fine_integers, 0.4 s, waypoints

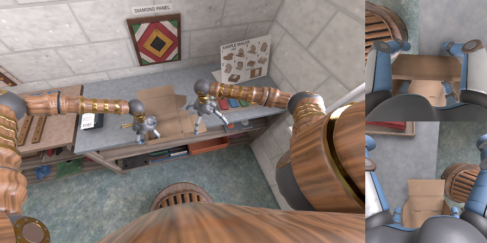R 562 -277 895, 0 -21 -98, -73 67 -15, 195, tips 0 -135 161, 136 0 163, 0 136 163, -136 0 163. L 550 107 840, 0 -1 -100, 65 76 -1, 107, tips 0 64 179, 64 0 179, 3 -62 178, -67 1 179. Base. Camera 99 -17 1693, 49 -11 -86, -22 -97 0
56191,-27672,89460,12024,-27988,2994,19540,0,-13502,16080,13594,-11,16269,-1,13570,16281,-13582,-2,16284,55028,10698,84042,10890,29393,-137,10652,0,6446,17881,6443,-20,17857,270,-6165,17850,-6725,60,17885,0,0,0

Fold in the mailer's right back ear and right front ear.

56146,-26174,87753,12038,-27984,3008,19540,0,-13002,16481,12994,-11,16569,-1,12970,16581,-12982,-2,16584,55084,11066,82895,11043,29571,489,10391,0,6520,17879,6430,-19,17852,163,-5942,17960,-7374,-156,18087,-3,4,2
